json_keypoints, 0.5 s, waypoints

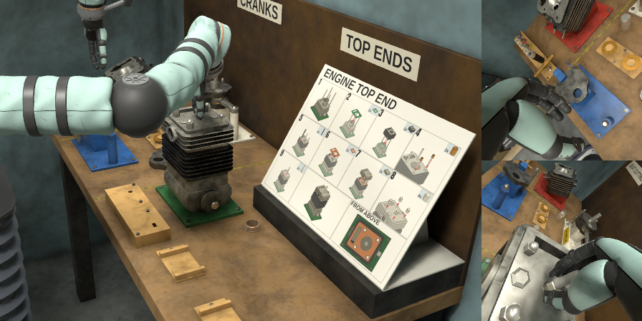R 579 -72 1011, -1 -1 -100, 36 93 -1, 13, tips 12 26 105, 20 53 105, 5 51 105. L 455 229 1047, -1 -42 -91, 0 -91 42, 32, tips 13 -16 105, 20 -61 105, 5 -62 105. Base. Camera 96 -1165 1477, 42 79 -44, 89 -46 2
{"right": {"points": [580.1, -70.8, 1130.8, 573.3, -87.7, 1011.1, 585.3, -57.0, 1010.6], "thumb": [12.1, 26.1, 104.5], "index": [20.1, 52.6, 105.4], "middle": [5.5, 51.0, 104.8]}, "left": {"points": [456.2, 279.7, 1156.2, 454.8, 205.4, 1058.4, 454.9, 253.0, 1036.3], "thumb": [12.8, -16.4, 104.9], "index": [20.3, -61.2, 105.4], "middle": [5.1, -61.8, 105.3]}, "base": [0.0, 0.0, 0.000]}

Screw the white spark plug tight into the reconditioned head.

{"right": {"points": [579.8, -71.0, 1130.8, 569.0, -72.1, 1010.9, 588.9, -70.1, 1010.8], "thumb": [13.4, 38.5, 100.8], "index": [18.9, 44.7, 103.2], "middle": [4.6, 45.0, 102.6]}, "left": {"points": [456.4, 280.3, 1155.8, 455.1, 205.9, 1058.0, 455.2, 253.6, 1035.9], "thumb": [12.4, -16.1, 104.9], "index": [20.5, -61.4, 105.8], "middle": [5.0, -62.1, 105.2]}}
